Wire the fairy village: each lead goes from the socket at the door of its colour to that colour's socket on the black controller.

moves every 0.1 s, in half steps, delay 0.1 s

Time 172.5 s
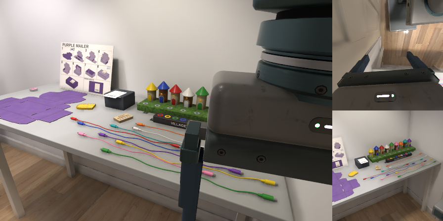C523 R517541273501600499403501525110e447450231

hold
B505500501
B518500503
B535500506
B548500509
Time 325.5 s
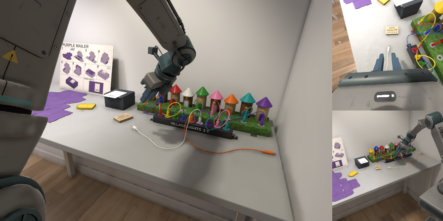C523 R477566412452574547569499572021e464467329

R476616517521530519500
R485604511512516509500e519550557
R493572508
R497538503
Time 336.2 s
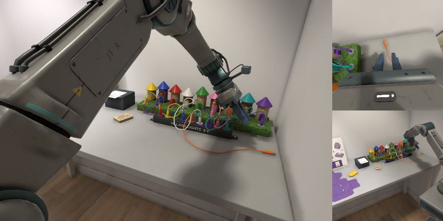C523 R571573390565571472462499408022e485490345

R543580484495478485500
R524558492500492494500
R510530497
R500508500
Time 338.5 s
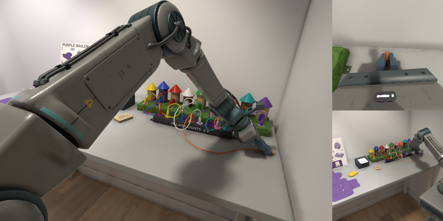C523 R588594385575563480475499403010e491502350

R487416506504514517500
R481412510510526530500
R476424512515534540500
R470438516520538544500
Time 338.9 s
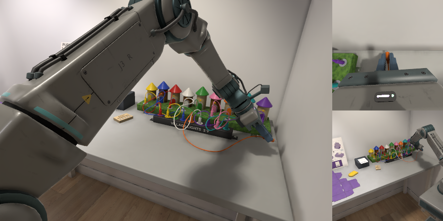C523 R585578386563573475463499407010e496494342

R464448522524538544500
R461452530525538542500
R455456538527538540500
R454464547531538537500
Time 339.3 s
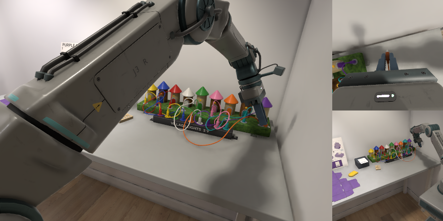C523 R578568391532591476441500420010e504498338

R452470552534540534500
R452474557535540533500
R456480564537538531500
R463484569540538528500
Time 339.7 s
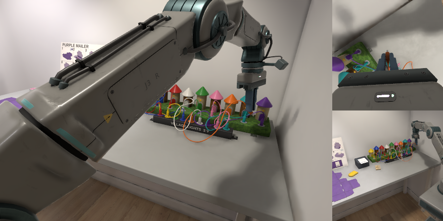C523 R568562403503600497419500441010e509502337

R470488572542538525500
R479490576543538523500
R489496579544538519500
R497506580545540517500
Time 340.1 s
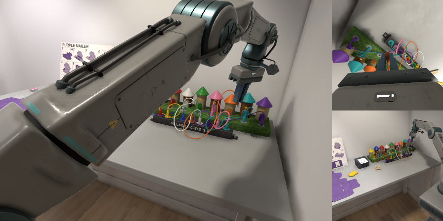C523 R563560416491597523408501461010e512502335

R504518574546540514500
R510534568546538509500
R515560555541534505500
R513582544533526502500
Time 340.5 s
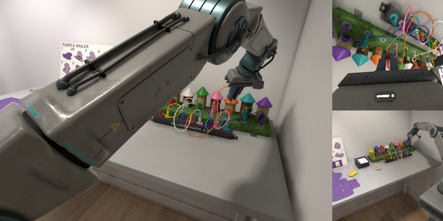C523 R564565431493584554401500487010e515500331

R510586525519516501500
R505570510
R501540503501500498500
R500516500
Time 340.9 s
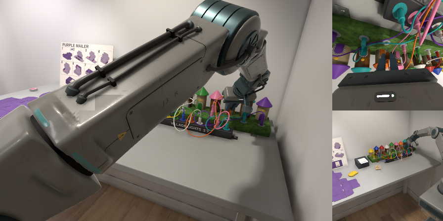C523 R566580435498577564400500497010e518506330

hold
hold
hold
R500510500
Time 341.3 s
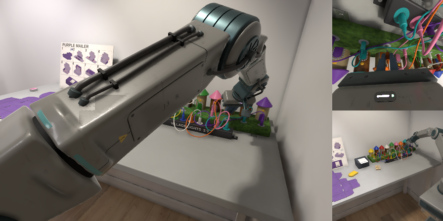C523 R566580435498577563400501496010e518506330

R500516500
R500522500
R502518501
R500522500
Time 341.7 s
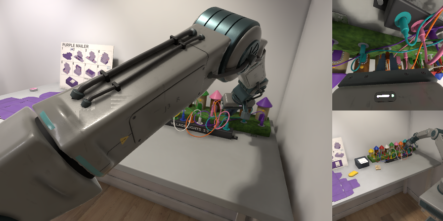C523 R566584435498577564400501496011e519507331

R500524500
R499532497
R499540497
R500536500
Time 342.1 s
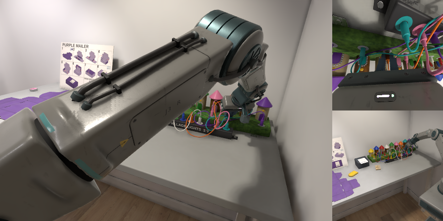C523 R566585435499576565400502496011e520508330

R499530497
R500512500
R500500500
R500496500
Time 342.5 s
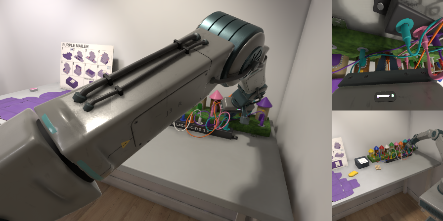C523 R566586435498577564400501496011e520509330

hold
hold
R500496500500500500511
hold
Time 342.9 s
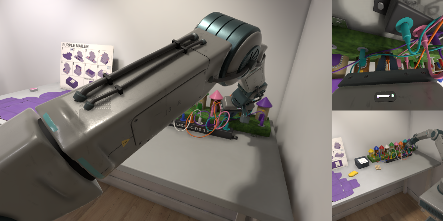C523 R566586435498577563400501496021e519509331

hold
hold
R499492491
R500476477
R502450456
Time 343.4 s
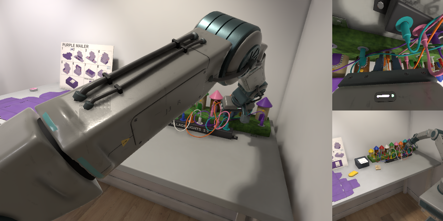C523 R566585435498577563400501496021e519506329

R503430437
R500414423
R496410417
R493410414500500500538
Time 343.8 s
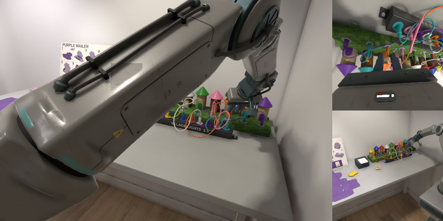C523 R566570422499577564400501496021e517490317

R489414412
R485416411
R481422411
R480434419
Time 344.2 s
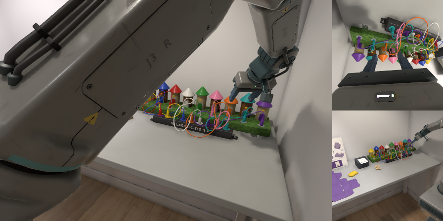C523 R564553404499577564400501497059e510474301

R482450435
R488468459
R493486480
R498496495
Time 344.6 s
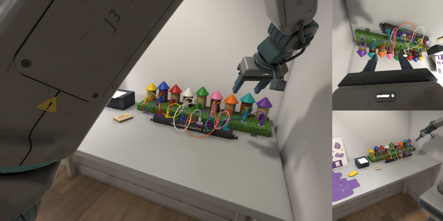C523 R561544392499577564400501497059e505468294

R500500500
hold
hold
hold
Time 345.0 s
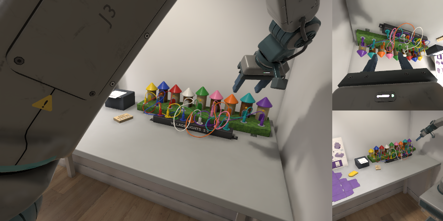C523 R561544392498577564400501496059e505468294

hold
hold
hold
hold
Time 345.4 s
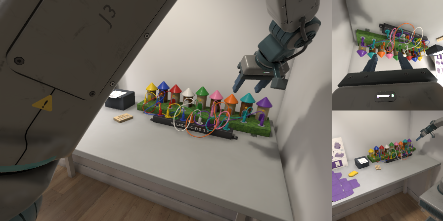C523 R561544392498577564400501496059e505468294

done
